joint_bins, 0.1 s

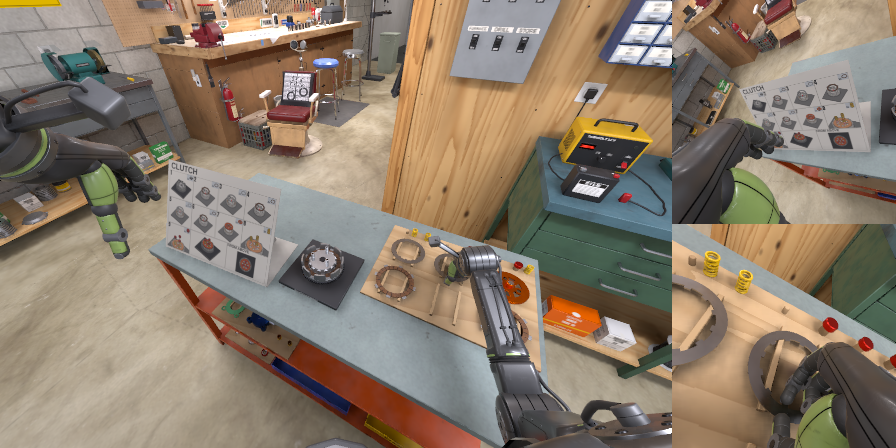R joints 10 21 14 91 4 -75 38, 476 -456 14, 4 13 -99, 65 -76 -7, 4, tips 17 32 107, 18 57 109, 7 44 63, -10 41 57, -21 41 52. L joints 103 53 -66 122 80 -101 65, 424 193 426, 0 0 -100, -100 0 0, 96, tips 15 12 123, 21 -106 124, 4 -106 125, -13 -107 122, -28 -104 102. Torso joints 462. Base. Camera 104 -18 657, 72 -17 -67, -22 -97 0

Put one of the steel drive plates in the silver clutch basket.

129 129 129 133 129 121 127 0 128 128 128 128 128 128 128 128 128 127 129 127 127 129 127 128 128 128 128 128 128 128 255 128 128 128 128 128 128 128 128 128 128 128 128 128 128 128 128 128 128 128
